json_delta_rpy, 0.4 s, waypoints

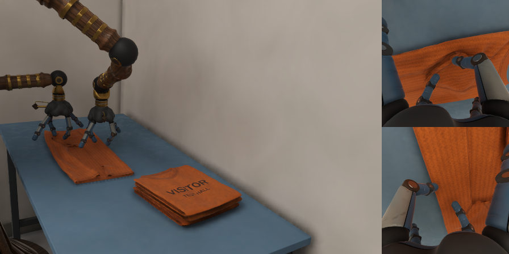R 506 -242 848, 0 0 -100, -7 100 0, 56, tips 0 -38 179, 146 0 158, 0 38 179, -144 0 160. L 432 -35 852, -1 0 -100, 2 100 0, 52, tips 0 36 179, 146 0 157, 0 -36 179, -145 0 158. Base. Camera -816 -1441 1489, 84 45 -30, 49 -87 7

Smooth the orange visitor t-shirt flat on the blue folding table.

{"right": {"position": {"x": 5.4, "y": -1.5, "z": 4.0}, "rotation": {"roll": 0.1, "pitch": 0.1, "yaw": 15.3}, "grip": 0.21, "thumb": {"thumb_x": 0.0, "thumb_y": 8.0, "thumb_z": 0.0}, "index": {"index_x": 0.0, "index_y": 0.0, "index_z": -1.0}, "middle": {"middle_x": 0.0, "middle_y": -7.6, "middle_z": 0.0}, "ring": {"ring_x": -2.6, "ring_y": 0.0, "ring_z": -2.6}}, "left": {"position": {"x": -14.2, "y": -3.4, "z": 6.0}, "rotation": {"roll": -0.1, "pitch": -0.2, "yaw": 10.9}, "grip": 0.19, "thumb": {"thumb_x": 0.0, "thumb_y": -8.0, "thumb_z": -1.0}, "index": {"index_x": 0.3, "index_y": 0.0, "index_z": -0.3}, "middle": {"middle_x": 0.0, "middle_y": 8.3, "middle_z": -1.0}, "ring": {"ring_x": -1.3, "ring_y": 0.0, "ring_z": -0.9}}}
